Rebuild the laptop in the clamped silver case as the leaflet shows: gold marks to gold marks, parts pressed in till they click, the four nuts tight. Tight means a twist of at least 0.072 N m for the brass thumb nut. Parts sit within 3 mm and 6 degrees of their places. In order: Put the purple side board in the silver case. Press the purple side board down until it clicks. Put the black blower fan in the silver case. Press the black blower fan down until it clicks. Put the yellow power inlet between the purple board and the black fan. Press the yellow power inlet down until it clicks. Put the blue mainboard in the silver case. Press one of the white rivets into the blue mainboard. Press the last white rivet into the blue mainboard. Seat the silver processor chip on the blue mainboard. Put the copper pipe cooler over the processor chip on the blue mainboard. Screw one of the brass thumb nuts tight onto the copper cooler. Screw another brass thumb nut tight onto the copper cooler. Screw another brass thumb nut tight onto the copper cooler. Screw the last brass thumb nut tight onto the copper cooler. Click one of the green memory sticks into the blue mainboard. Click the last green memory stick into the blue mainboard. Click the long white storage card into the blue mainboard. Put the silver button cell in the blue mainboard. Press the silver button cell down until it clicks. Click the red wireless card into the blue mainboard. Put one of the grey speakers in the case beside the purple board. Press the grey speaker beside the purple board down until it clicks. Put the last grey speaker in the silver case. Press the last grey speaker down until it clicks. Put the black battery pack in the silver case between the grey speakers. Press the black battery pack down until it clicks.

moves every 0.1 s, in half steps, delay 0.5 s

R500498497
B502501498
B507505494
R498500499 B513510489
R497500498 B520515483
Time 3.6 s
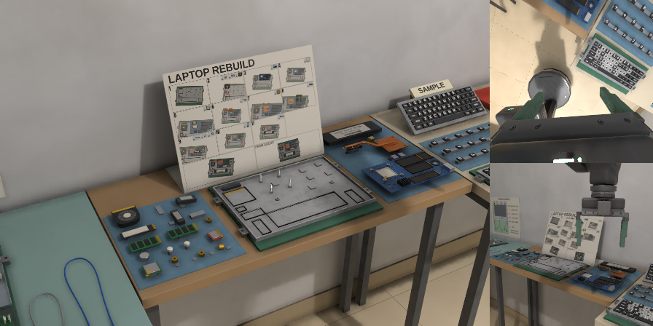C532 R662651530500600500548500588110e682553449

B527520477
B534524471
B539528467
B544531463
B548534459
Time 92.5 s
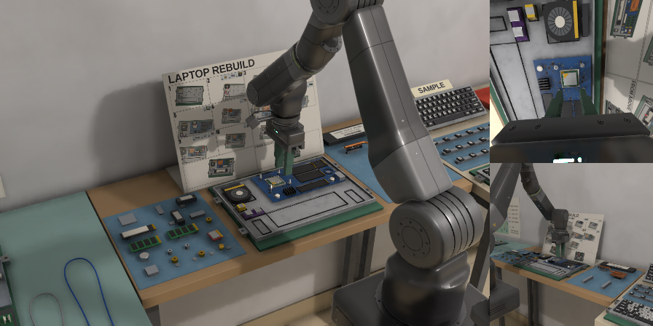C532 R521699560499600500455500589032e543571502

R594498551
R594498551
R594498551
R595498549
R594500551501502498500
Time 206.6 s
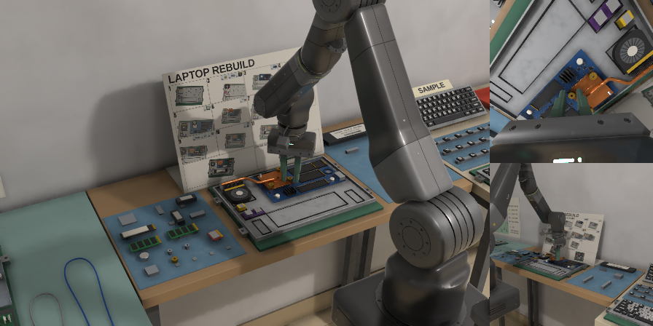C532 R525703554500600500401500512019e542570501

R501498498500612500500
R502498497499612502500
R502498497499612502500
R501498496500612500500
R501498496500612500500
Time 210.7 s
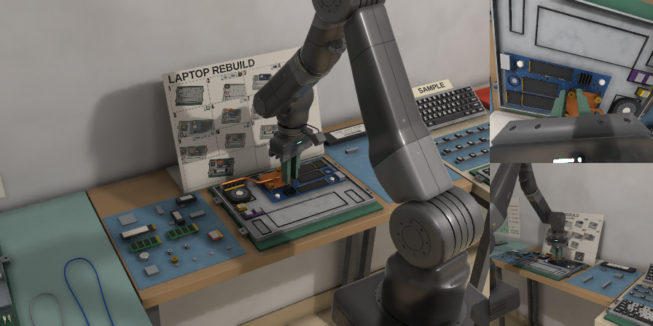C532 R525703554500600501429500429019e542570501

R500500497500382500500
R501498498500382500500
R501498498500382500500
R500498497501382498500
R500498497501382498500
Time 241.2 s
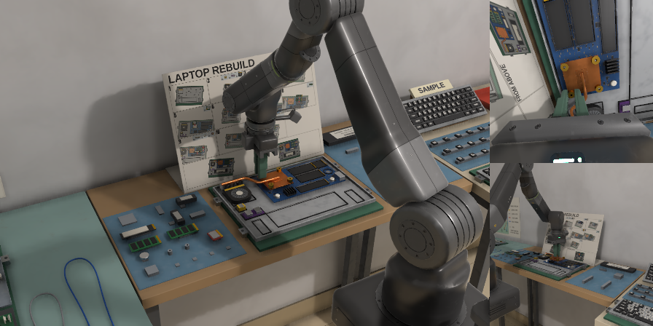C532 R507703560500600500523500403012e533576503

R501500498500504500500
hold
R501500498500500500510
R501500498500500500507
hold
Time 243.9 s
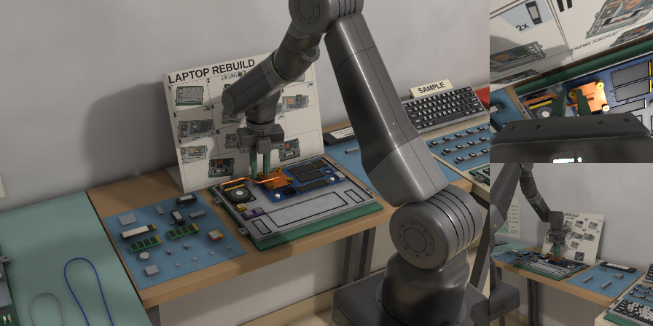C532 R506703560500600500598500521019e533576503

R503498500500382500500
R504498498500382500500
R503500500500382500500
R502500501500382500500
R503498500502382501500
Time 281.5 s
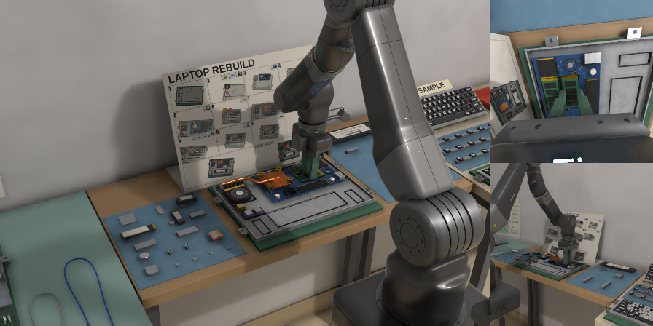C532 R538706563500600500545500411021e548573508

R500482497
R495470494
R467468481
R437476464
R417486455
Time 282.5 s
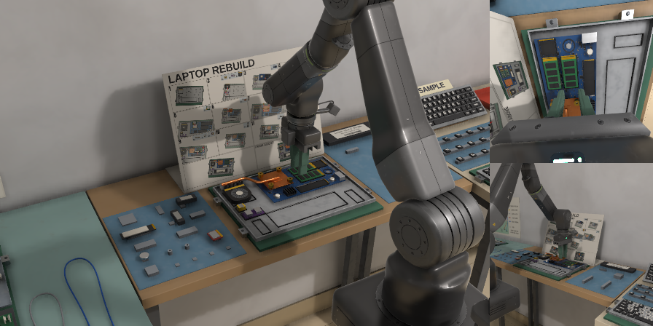C532 R531699560500600501545501411026e546569502

R409500452
R409500452499500502500
R409498452
R408498450
R409500449
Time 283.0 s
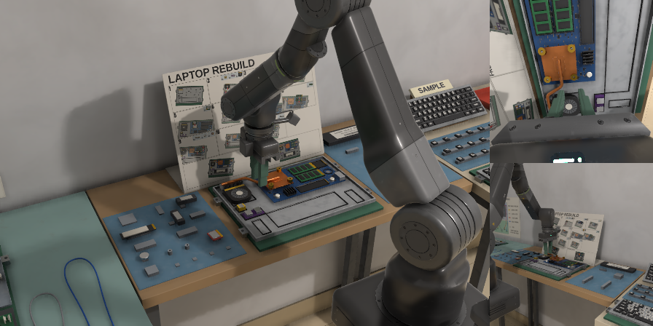C532 R505699546500600501545500411026e534570493

R410498450
R409498452
R409498452
R410500450
R409498452
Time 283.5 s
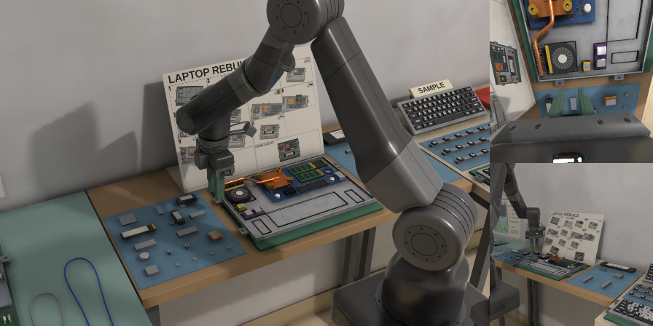C532 R480699533500600500545500411026e522573485

R412498451
R417500455
R440510467
R467518481
R489514492
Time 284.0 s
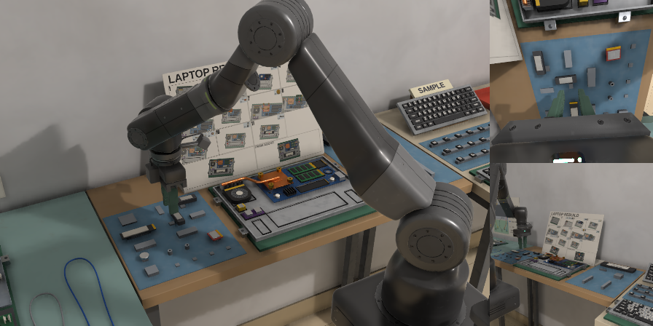C532 R452699519500600500545500411026e510579478

hold
R503500500
hold
hold
hold
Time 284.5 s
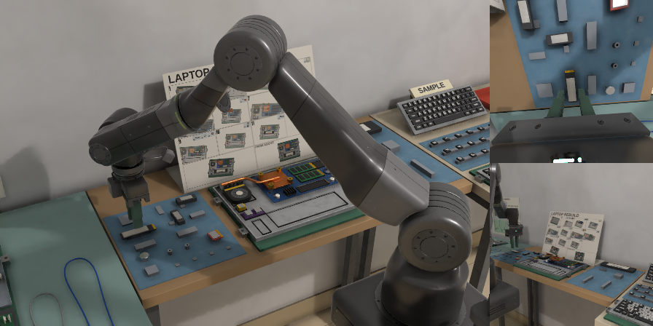C532 R435702510500600500545500411026e500587473

hold
hold
R504498501
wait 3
R501508498
R501518498498498499500
R501524498
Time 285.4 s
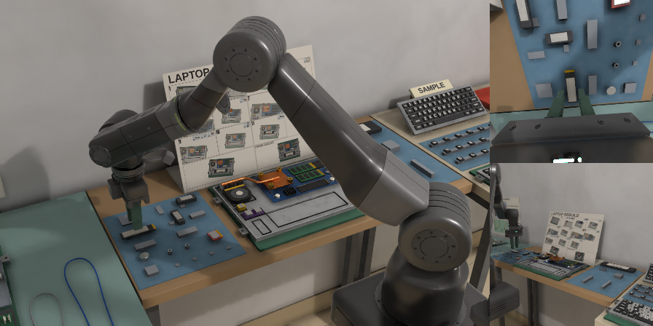C532 R435702510500600500545500411026e500588473

R503522500
R503512500
hold
hold
R503498500499500502474
hold
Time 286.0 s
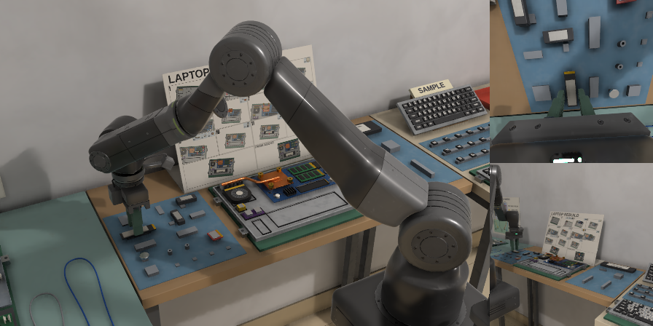C532 R435707510500600499545499411026e498590474

hold
hold
hold
hold
hold
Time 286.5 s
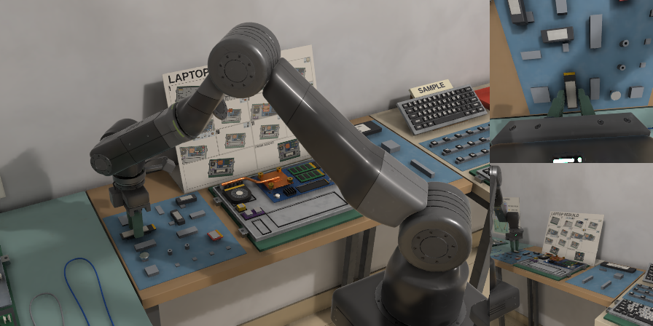C532 R435708510500600499545499411026e497591474

hold
R501498498502500501510
R501498498502500501505
hold
hold
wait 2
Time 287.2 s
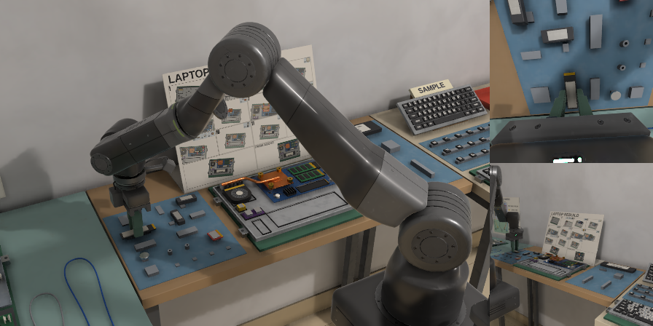C532 R435708510500600499545499411021e498591474

hold
R503496500
R503496500500500500474
hold
hold
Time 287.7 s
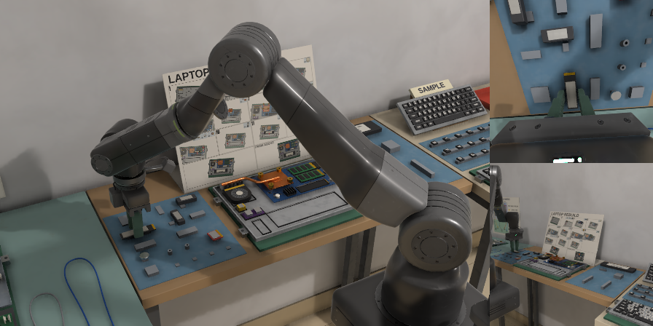C532 R435708510499600499545500411026e498591474

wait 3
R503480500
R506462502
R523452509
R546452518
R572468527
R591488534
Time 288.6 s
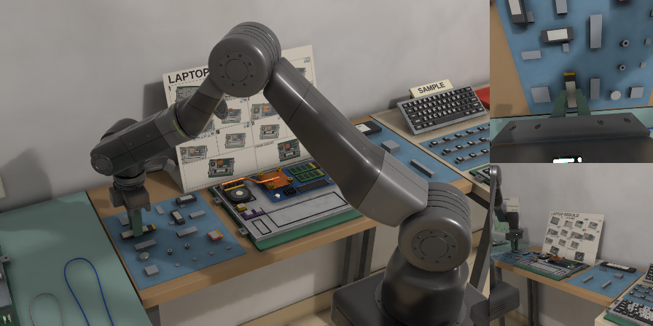C532 R435707510500600499545500411017e498590474

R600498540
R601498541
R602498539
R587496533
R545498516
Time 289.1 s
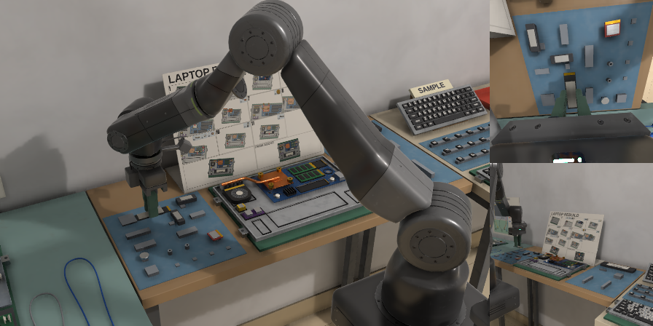C532 R447697515499600499545500411017e506582475

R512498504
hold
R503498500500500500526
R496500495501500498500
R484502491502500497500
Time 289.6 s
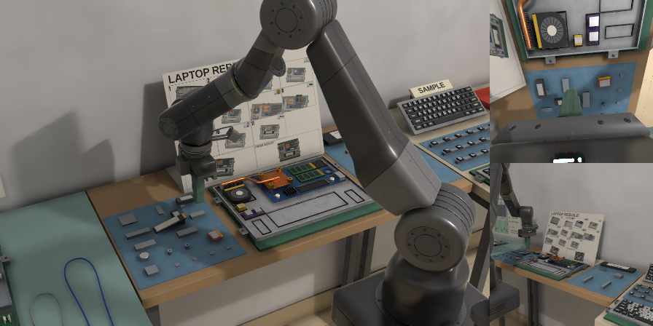C532 R471697525499600499545500411000e519573480

R463504483506498492500
R444508475508498486500
R435510470510498483500
R432510471510498483500
R446512476509500487500
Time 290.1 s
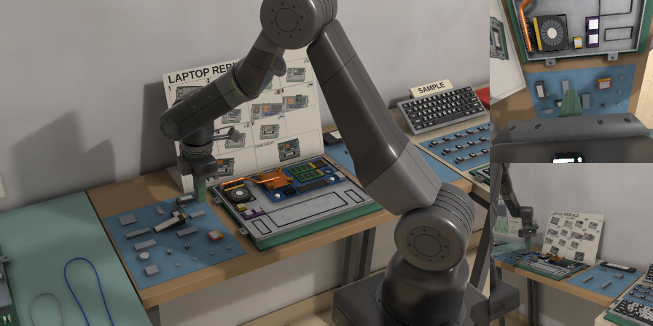C532 R470697525500600500545500411008e519573480

R468514487506500492500
R486512495
R497506498
hold
hold
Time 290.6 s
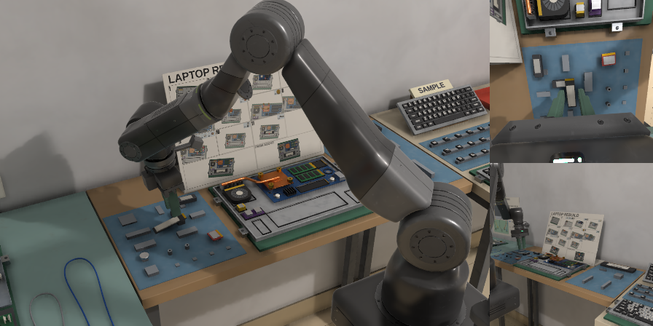C532 R454700518514599508547500412026e507581475

R503500500
R503510500502500501500
R506520499504500501500
R507522500
R506520502
R506512502
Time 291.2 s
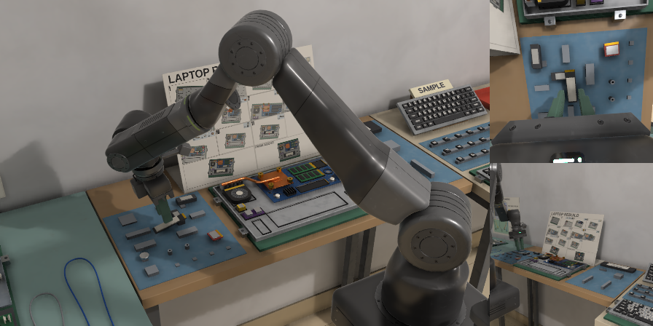C532 R451703517516598509547501412026e502586474

hold
hold
R501498498500500500474
hold
R502498501
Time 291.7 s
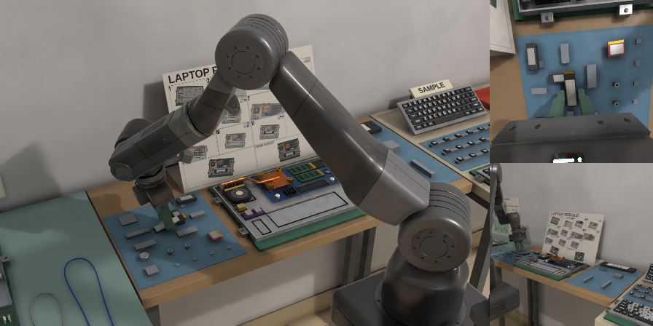C532 R452707517516598511547502412026e500588474

hold
R503498500
hold
hold
hold
R503482500
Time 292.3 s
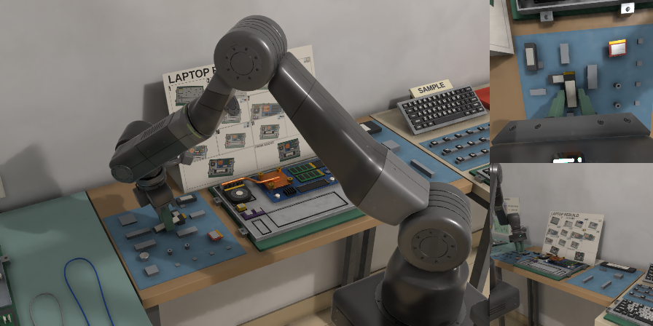C532 R452708517516598511547502412026e500588474

R507462500
R526450509499500502500
R550452519498500503500
R577468531496500505500
R598486539496500505500
R606496542496500505500
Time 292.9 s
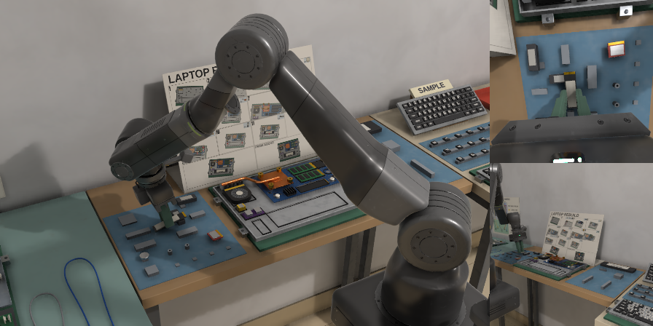C532 R452706517516598511547502412017e501587474

R606498542496500505500
R604498541496502505500
R606498542496502505500
R606498542496500505500
R607498540496500505500
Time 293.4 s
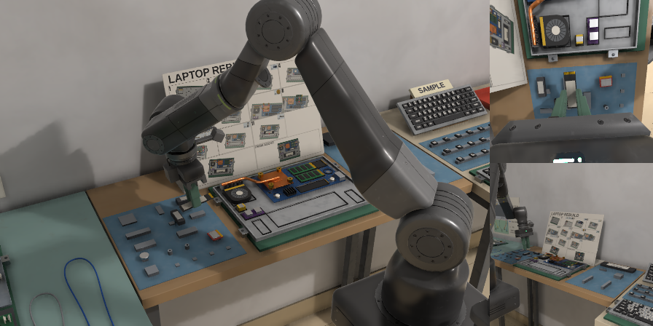C532 R467698524513599509547502412017e513576477

R607498540496500505500
R606498542496500505500
R604498541496500505500
R604498541496502505500
R602500539496502505500
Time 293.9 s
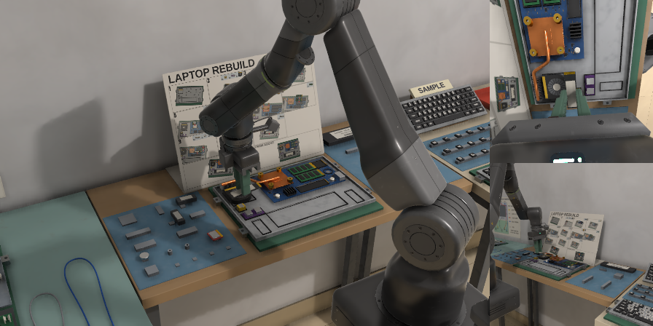C532 R499698536507600504546501411017e528569485

R595508536498500503500
R562522523499500502500
R527534510
R506526502
hold
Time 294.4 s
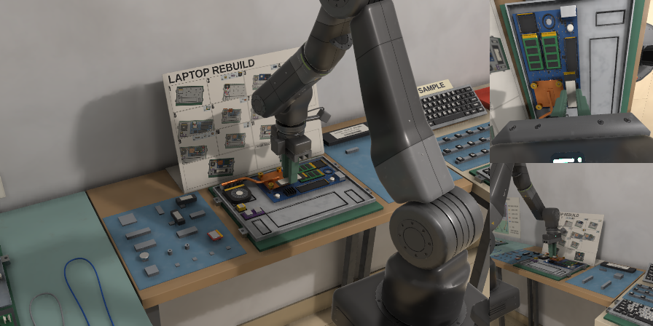C532 R527698548502600501546500411017e544566493

R500500497
hold
hold
hold
hold
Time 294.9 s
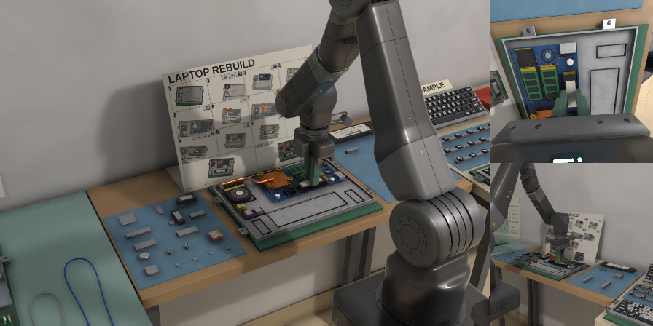C532 R538704552500600499546499411017e549568501

hold
R500498497
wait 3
R501502498500500503500
R501506498
R502508497
R501508498
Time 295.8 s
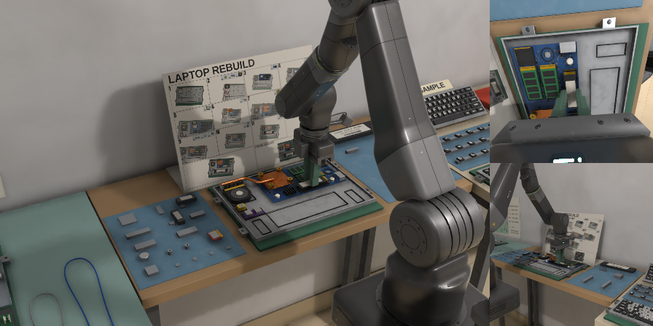C532 R538704552500600500546499411017e548568501

R501508498
R501510498
R500512497
R500516497
R500518497
R501516498
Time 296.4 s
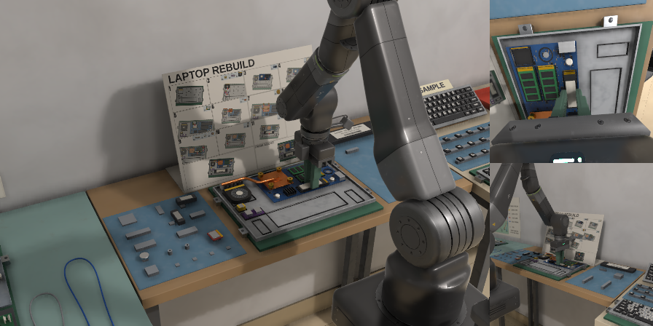C532 R538705552499600500546500411017e548569502

R501508498
R501502498
R500496497
R500494497
hold
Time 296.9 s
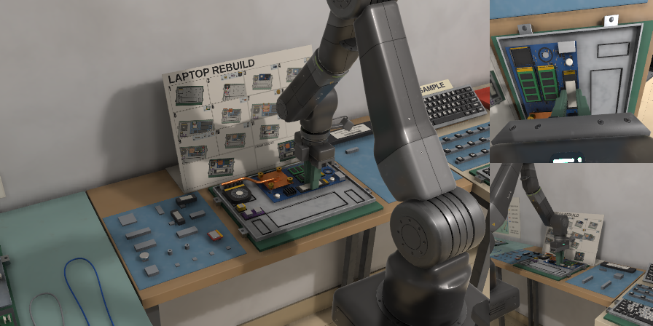C532 R538706552499600500546501411017e548569503

hold
hold
R501496498500500500510
R501496498500500500509
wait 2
R500496497
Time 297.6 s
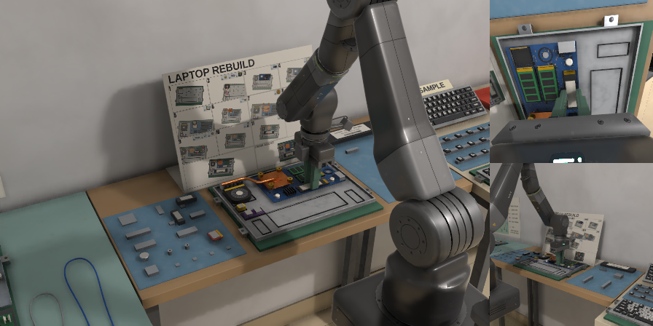C532 R538706552499600500546500411017e548569502

R500484497
R495470494
R472466480
R445470463500500500504
R426482449
R418494443
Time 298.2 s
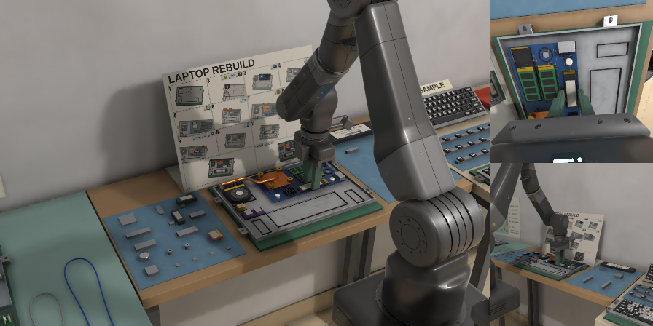C532 R538705552499600500546500411026e548569502

R415498441
R412498441
R413500439
R413500439
R413500439
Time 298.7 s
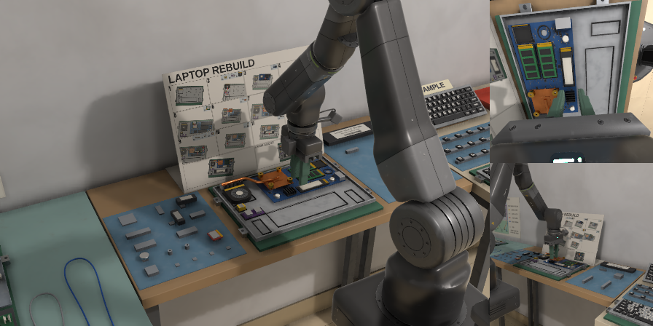C532 R530698547499600500546500411026e546565493

R413500442
R413498442
R413498442
R413498442
R413500442
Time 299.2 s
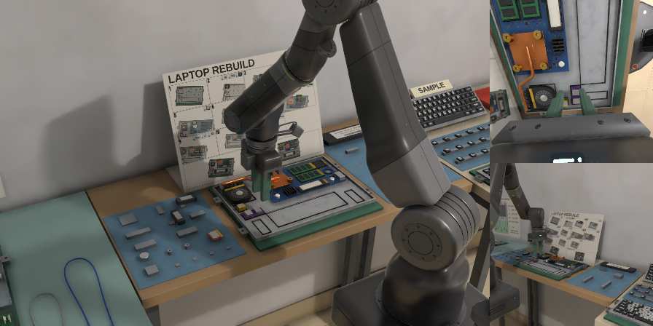C532 R503698529500600500545500411030e535565483

R415500441
R415498441
R415498441
R413498442
R415500443
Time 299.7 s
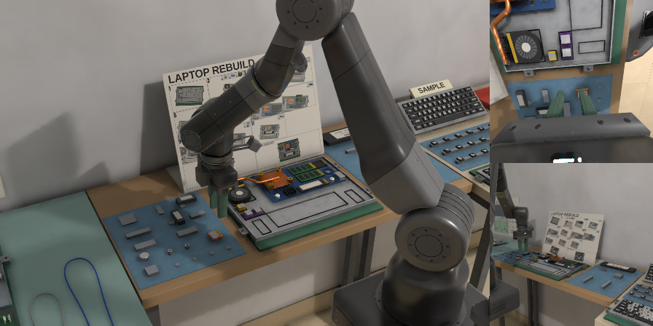C532 R479698513500600500545500411030e524568474

R423502447
R447514461
R474526481
R492522494
R501508498500500500500
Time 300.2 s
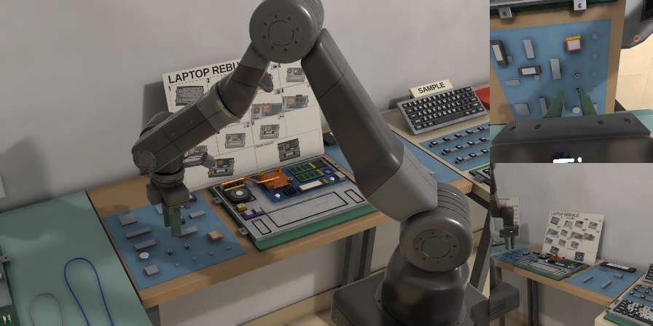C532 R455698497500600500545500411030e512574465

R503500500
hold
hold
hold
hold
